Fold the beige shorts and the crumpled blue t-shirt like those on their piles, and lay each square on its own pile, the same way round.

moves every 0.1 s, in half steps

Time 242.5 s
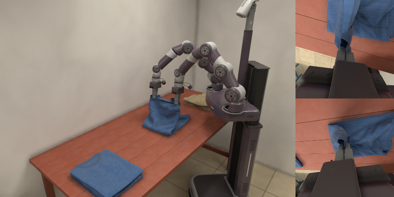C522 R510671667492599489561514578006e572574672 L550671635492599489561514578007e595567609

hold
hold
hold
hold
R508502506 L508502506
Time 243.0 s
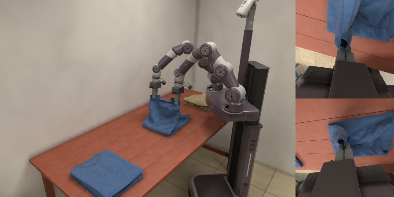C522 R510671667492599489560514578006e572574672 L550671635492599489561514578007e595567609

R513506513498500502500 L513506513500502498500
R517510519 L519512523498502498500
R519514525498500502500 L523516529498502498500
R521518529496500502500 L523520529498502496500
R521518527496500502500 L523520529498502496500
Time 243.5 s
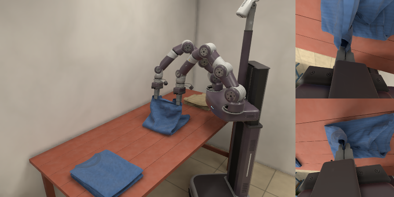C522 R514675673490599486560517578006e573573676 L555675642494599487562514577007e595570614

R521520525498500504500 L523522529
R521520525498500504500 L523522529500502498500
R523522525498500502500 L525522527498504496500
R523522525496500502500 L523522527
R521524523496500504500 L521524527500502498500
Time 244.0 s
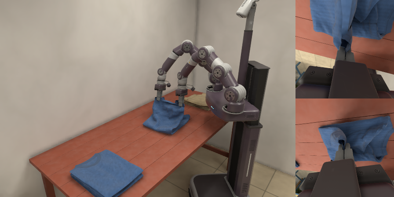C522 R520682681487598483560521577006e573574682 L561682650496599485564514575007e595576622

R519526523496500504500 L523526525
R519526523496500504500 L523526523500502500500
R521528521496500502500 L521528523500504500500
R519528521496502502500 L521528523
R519530521496502504500 L521528523500502500500
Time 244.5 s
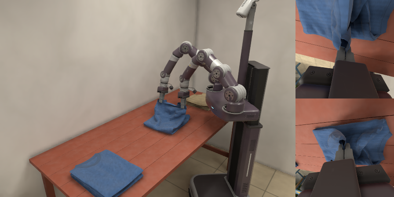C522 R525690688484596479559526576006e572577688 L566690658497599484566514574007e596582629

R519530519496500504500 L519528523500504500500
R519530519496500504500 L519528523
R517530519 L519530521500502500500
R517532519498500502500 L519530521500504500500
R517532519 L519532519500504500500
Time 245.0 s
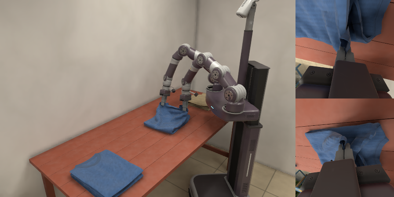C522 R529700694481595476558531575006e571583695 L571699664496599484568514571007e597589636

R517532519 L519532521500504500500
R517534517 L519532521500504500500
R515532517 L517532519500504500500
R513524513 L513526513
R510518508 L510518510
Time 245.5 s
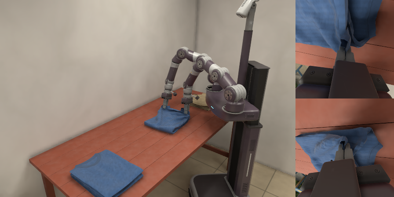C522 R533709699481595475558531575006e569590700 L575708670496598483571515569007e599597641

R506508504
L504500500
hold
L502498498500502500500
hold
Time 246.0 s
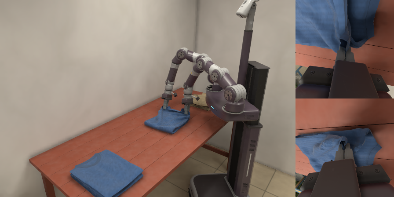C522 R534710700481595476558531575006e569591701 L576709671496598483571515569007e599598642

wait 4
R502496496 L502498496
hold
hold
hold
R502502500498500502500 L504502500
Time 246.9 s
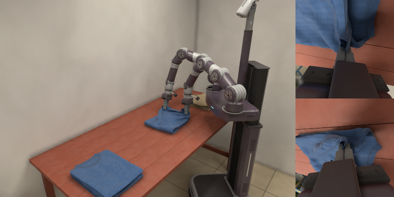C522 R534710699481595475558531575006e569591701 L576709671496598483571515569007e599598642

R504508502 L504506502
R504512504494500504500 L504512504
R504514504492498506500 L506516504
R506516506492498506500 L506518504
R506516504492500506500 L506520502
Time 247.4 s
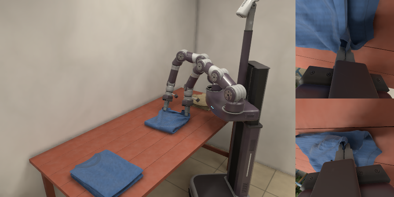C522 R534715701477592469556538573006e570596705 L577714672496598483571515569007e599602644

R504514504494502506500 L504520502
R504514502494500506500 L504520502
R504514502494500506500 L504520502
R504512502494500504500 L504518502
R504510500494500504500 L504514500
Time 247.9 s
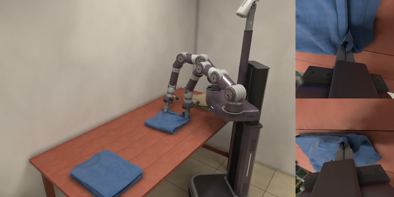C522 R535719702472589464554545571006e571601709 L578720673496598483571515569007e599607645

R504506500 L502510500
R502502500 L502506498
hold
hold
hold
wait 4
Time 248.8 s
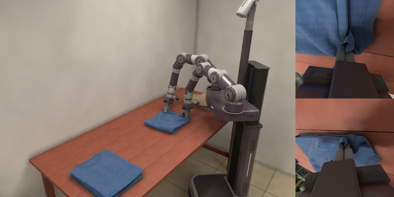C522 R535720702471588463554547570006e571603710 L578721673496598483571515569007e599608646

R502498498498500500516 L502498498500500500516
hold
hold
hold
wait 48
R504492500506500496500 L502494500504500498500
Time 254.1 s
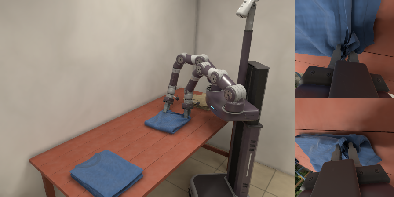C522 R535720702472588463554547570022e571603710 L578721673496599483571514569023e599608646

R506488502514500491500 L504490502508500496500
R508488506519500487500 L508488506512500496500
R514492511523500485500 L512486511514502493500
R519494519521500485500 L515490517514504491500
R521494523519500485500 L517492521516506491500
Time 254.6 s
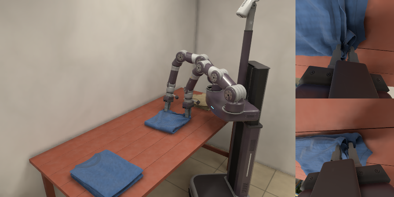C522 R539718706484597480559526577022e569597705 L581718677502600495573502568023e598604644

R521496523515500487500 L517492521516506491500
R519494521514500489500 L517492519516504491500
R519492519512500492500 L517490517516504491500
R519488519512500494500 L517488517516504491500
R517482517510500494500 L515484513514504493500
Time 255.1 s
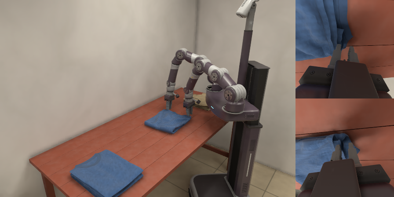C522 R543716712492599491560512579022e568593705 L585716682510599509576486564023e598602642

R513478513506500496500 L510478510512504496500
R510476508506500496500 L508476508510502496500
R506474504506500496500 L506474504508502496500
R502472498504500496500 L502474498504502496500
R500472496504500496500 L500474496
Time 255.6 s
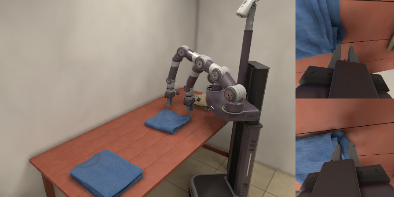C522 R544709714496600496561506579022e570587703 L586709684514598516577479561023e598597640

R500474492 L498474492
R498476490502500498500 L496474490
R496480490 L498480490
R496486492502500500500 L498486492
R500492496
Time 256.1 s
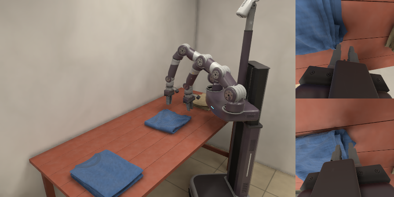C522 R543704712497600498561503579022e571583700 L584704682514598515577479561023e598592637

R502496498
hold
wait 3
R502500498e488498504 Le496496508
Re486498509 L502500498
Re484496509 Le494494510
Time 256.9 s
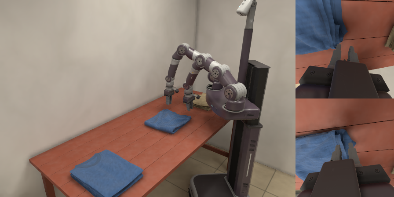C522 R543704712497600498561503579022e570582700 L585704682515598515577479561023e597591638

Re484496509 Le494494510
Re482494509 Le493492512
Re482496509 Le493494512
Re484496509 Le494494510
Re484496509 Le494494510
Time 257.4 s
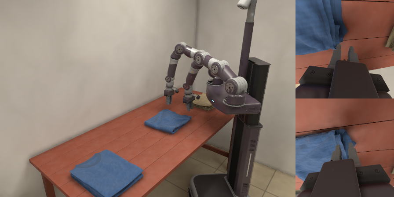C522 R543704712498600498561503579022e565581702 L584704682515598515577479561023e595589641

Re486496507 L502498498e494494510
R502496498e488496506 Le494494508
R502496498e488496506 Le496496506
Re490498504 Le496496506
Re494500504 L502498498e498496504
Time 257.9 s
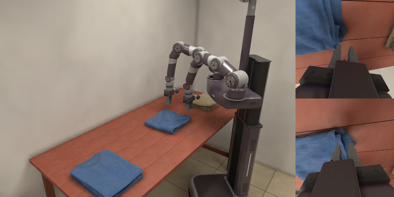C522 R543704712498600498561503579022e562579704 L584704682515598515577479561023e594588643

R502496498e496498502 L502496498e498496502
hold
hold
hold
hold
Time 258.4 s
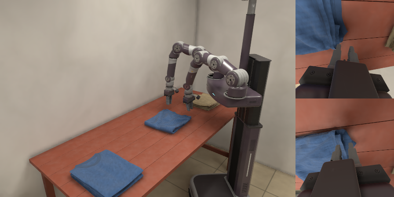C522 R543704712497600498561503579022e562579704 L584704682515598515577479561023e594587644

R502500498500498500540 L502500498498500504540
R500502496498496500540 L500502496496500506540
R498506496496494502540 L500504494492502508540
R496508496496492502526 L500506492489502512529
R496508494496490502500 L500506492489500512500
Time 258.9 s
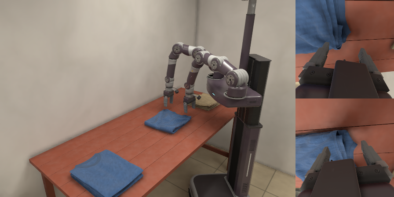C522 R542706711497600495556506582088e561581705 L584706681507599508578489561084e596588645

R498508494496490502500 L500506492489500512500
R496508494496492504500 L500506492489502512500
R496510494496492502500 L498506492489502514500
R494510494496490502500 L500506492489500514500
R496508494496492502500 L498504494489500512500
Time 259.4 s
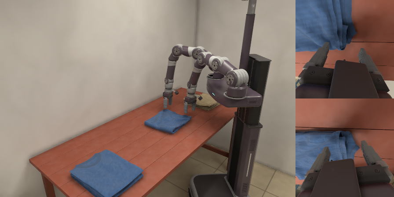C522 R541710710495599491549510587088e561585706 L583708679495600497579506561084e601590648

R498506496498494502500 L498504494490502510500
R500504496498494502500 L500504496494500508500
L502500496496500504500
hold
hold
hold
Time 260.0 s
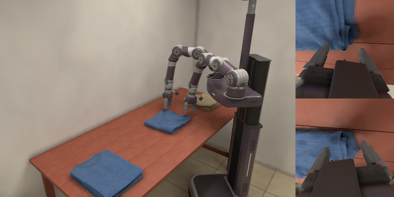C522 R540711710495599489546512588088e561586706 L583709679490599493579512560084e603592650

R500502498 L500504498
R500508496 L498512500
R500516494 L496520500
R500520494 L496524500
R500522496502502502500 L498526498
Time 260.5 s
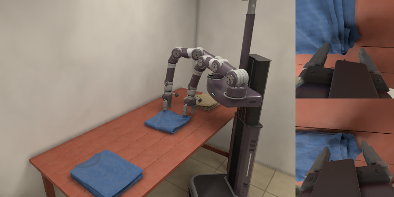C522 R539715709495599489546512588088e560590706 L581714679490599493579512560084e602596650

R502522498 L500526498
R504522498 L502526498
R502522498 L502526498
R502518498 L502522498
R502510500 L502514498
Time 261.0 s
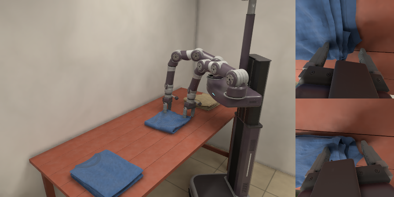C522 R540721709494599490546512588088e560596706 L581721679490599493579512560084e602604650

R500504500 L502506500
hold
L502498498
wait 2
L502500498
R502502498 L502502498
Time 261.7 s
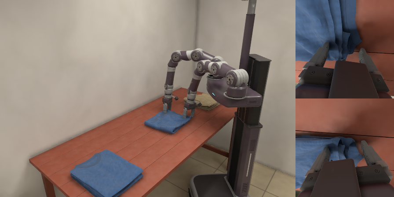C522 R539722709494599490546512588088e560597706 L581722679490599493579512560084e602605650

L502504498
R502502498 L500506498
R502502498 L500506498
R502502498 L502506498
R502502498 L502504498
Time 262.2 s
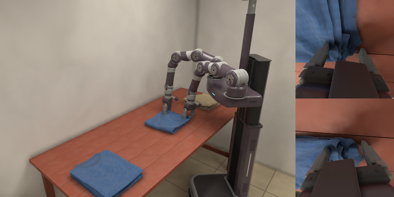C522 R540723709494599490546512588088e559598706 L581723679490599493579512560084e602607650

R502502498 L502506496
R502504498
hold
R502502498 L502504496
hold
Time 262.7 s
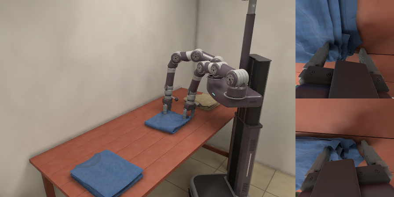C522 R539724709494599490546512588088e559599706 L581724679490599494579511560084e601607650

R502502498
hold
hold
R500502496498500500460 L500504496498500500460
R495502484498500500460 L490506488498500500460
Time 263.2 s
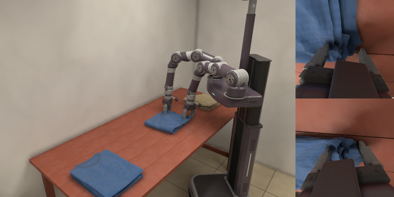C522 R539724708494599490546512588062e559599706 L581724679491599493579512560068e601607650

R489502474500500500460 L479504479498498502460
R487500471500500500490 L475502475500498500490
R489502472500500500490 L479504479500500500490
R493500482500500500490 L487502487500500500490
R500502494500500500490 L498502492500500500490
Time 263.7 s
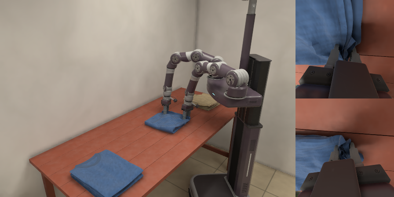C522 R536724702494599489546512588029e557599701 L576723675490599493579512561025e597606648

R502504498500500500490 L500504496500500500490
R504502498500500500490 L502506498500500500490
R504504498502500500490 L504504498500500500490
R504506500502500500493 L504506496500500498491
R504504500500500500493 L504506496500500498492
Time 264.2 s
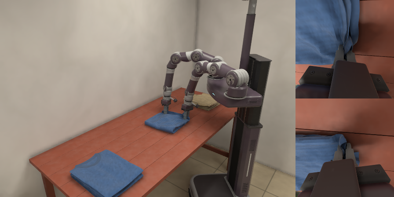C522 R536724702494599490546512588011e557599701 L575723675490599493578512561011e597606648

R502504500500500500494 L504506496500500500495
R502504498500500498495 L504506496500502500494
R504504498502500498495 L504506496500502498495
R504504500502500500500 L504506496500500498500
hold
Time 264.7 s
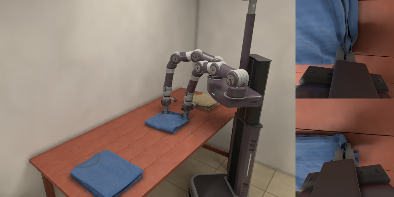C522 R536724702494599489546512588010e557599701 L575723675490599493579512560009e597606648

hold
hold
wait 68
R502492496 L502494494498500498500
R500476494 L500480492498498498500
R496460492 L498462488498498496500
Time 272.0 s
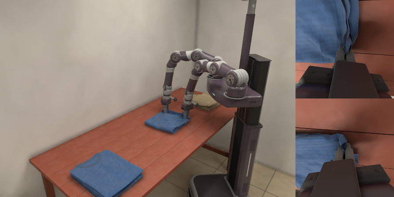C522 R536720702494599490546512588009e557597700 L575720674491599492578512561008e597604648

R495444486500502502500 L493444486496498496500
R493438482 L491440484496496498500
R493440482502502500500 L491440482498494498500
R491442480 L491442480
R487442479500502498500 L487444479500496500500
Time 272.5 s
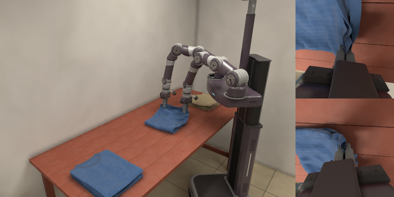C522 R532704697493599491548511587009e558582695 L572704670493599490576511564008e594589645

R487444479500504498500 L487446477500494500500
R487446477 L487446475500494500500
R487446475500502500500 L485446475500496500500
R485448473500504500500 L483446473502496500500
R485448473502504498500 L483446471502494500500
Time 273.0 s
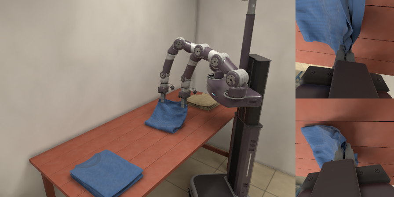C522 R528689691494599492551510586009e560569689 L567689663494599492573510567008e592574638

R485448473 L483448471
R483448471502502498500 L483450469502496498500
R483452469502504498500 L483452469502496498500
R483452467502504498500 L483452465502496498500
R483454467502504498500 L482454463502496498500
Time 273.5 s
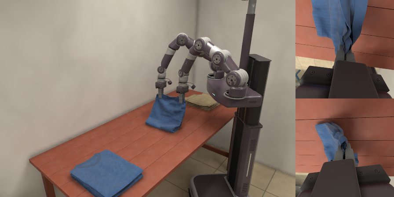C522 R523676683496600494553507584009e564561681 L561676654496600494571507570008e590562628

R483454465502504498500 L482454463502496498500
R485454465502502498500 L480454463502498498500
R487456467502504498500 L482456461
R489456466502506498500 L484456461502500498500
R491454464504506498500 L486456461502502498500
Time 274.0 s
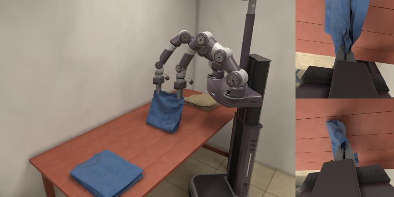C522 R518663674498600497557504582009e567555674 L556663644498600497570504571008e590552618

R493456464504506498500 L490456458502506498500
R496456462502506498500 L492456456502508498500
R500456460502506498500 L494458456502506498500
R504460460502508498500 L496460452502506498500
R508466462502508498500 L498464448502508498500
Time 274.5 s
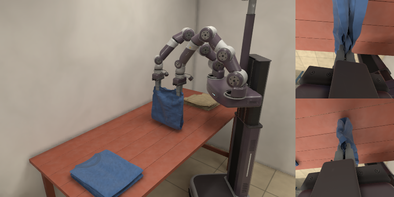C522 R517652663499600499562501578009e571550668 L553652631499600499575501566008e592544606

R514472463502510498500 L500474446502510498500
R522480463502514498500 L504482442502514498500
R532486461502516498500 L510486442500516498500
R538488460502518498500 L516488441500518498500
R542490460502518498500 L520490441500518498500
